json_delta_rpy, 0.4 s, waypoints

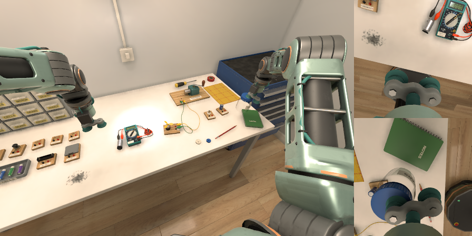R 558 -637 926, 5 1 -100, -98 -17 -5, 0. L 569 106 1012, 0 0 -100, 0 -100 0, 40. Camera 125 -31 1410, 66 -27 -70, -38 -93 0

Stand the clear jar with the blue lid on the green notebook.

{"right": {"position": {"x": -29.3, "y": -73.1, "z": -34.3}, "rotation": {"roll": -0.8, "pitch": 2.2, "yaw": -0.3}}, "left": {"position": {"x": 0.1, "y": -0.1, "z": -0.1}}}
